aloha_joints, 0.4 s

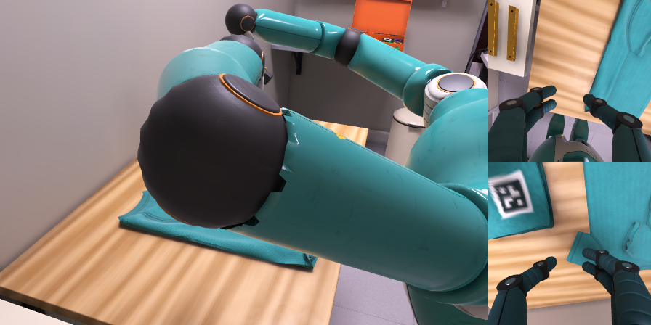R joints 109 72 -57 92 95 -104 -39, 559 -262 153, 1 0 -100, 8 100 0, 38, tips 0 -28 145, 12 27 147, -12 27 147. L joints 152 72 -99 122 -61 81 0, 410 133 183, 1 0 -100, 26 -97 0, 40, tips 0 29 146, 12 -28 147, -12 -28 146. Torso joints 337. Base. Camera 213 616 572, 30 -81 -50, -93 -36 2
[2.650, 1.255, -1.724, 2.127, -1.072, 1.413, 0.005, 0.32, 0.000, 0.029, 0.146, 0.012, -0.028, 0.147, -0.012, -0.028, 0.146, 1.906, 1.258, -0.993, 1.597, 1.664, -1.817, -0.685, 0.30, 0.000, -0.028, 0.145, 0.012, 0.027, 0.147, -0.012, 0.027, 0.147, 0.337, 0.000, 0.000, 0.000]

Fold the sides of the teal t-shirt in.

[2.624, 1.062, -1.659, 2.122, -1.078, 1.350, -0.029, 0.32, 0.000, 0.029, 0.146, 0.012, -0.028, 0.147, -0.012, -0.028, 0.146, 1.889, 1.212, -1.007, 1.537, 1.617, -1.787, -0.845, 0.30, 0.000, -0.028, 0.145, 0.012, 0.027, 0.146, -0.012, 0.027, 0.146, 0.337, 0.000, 0.000, 0.000]
